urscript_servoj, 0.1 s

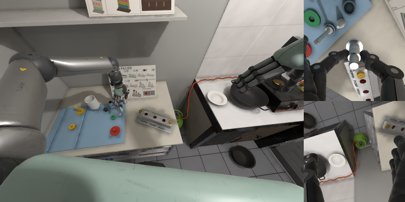R joints 170 46 -146 116 -84 46 46, 409 -343 1361, 0 0 -100, 0 100 0, 126, tips 0 -75 145, 23 74 147, 0 74 147, -23 74 147. L joints 93 36 -118 80 -65 7 -79, 590 276 977, 0 0 -100, 83 -56 0, 16, tips 0 18 145, 23 -82 143, 0 -16 146, -23 -89 140. Torso joints 886. Base. Camera 128 7 1604, 60 6 -80, 10 -99 0
servoj([2.9712, 0.8030, -2.5553, 2.0246, -1.4614, 0.8105, 0.8045]) # right
rq_move(0) # right
set_thumb([0.000, -0.075, 0.145]) # right
set_index([0.023, 0.074, 0.147]) # right
set_middle([0.000, 0.074, 0.147]) # right
set_ring([-0.023, 0.074, 0.147]) # right
servoj([1.6296, 0.6251, -2.0581, 1.3946, -1.1298, 0.1254, -1.3815]) # left
rq_move(223) # left
set_thumb([0.000, 0.018, 0.145]) # left
set_index([0.023, -0.082, 0.143]) # left
set_middle([0.000, -0.016, 0.146]) # left
set_ring([-0.023, -0.089, 0.140]) # left
set_torso([0.886])
set_base([0.000, 0.000, 0.0000])

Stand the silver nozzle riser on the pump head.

servoj([2.9720, 0.8036, -2.5552, 2.0254, -1.4616, 0.8104, 0.8049]) # right
servoj([1.6277, 0.5745, -2.0252, 1.4791, -1.1515, 0.0869, -1.3076]) # left
rq_move(252) # left
set_thumb([0.000, 0.005, 0.140]) # left
set_index([0.023, -0.079, 0.144]) # left
set_middle([0.000, 0.002, 0.138]) # left
set_base([0.000, 0.000, 0.0004])
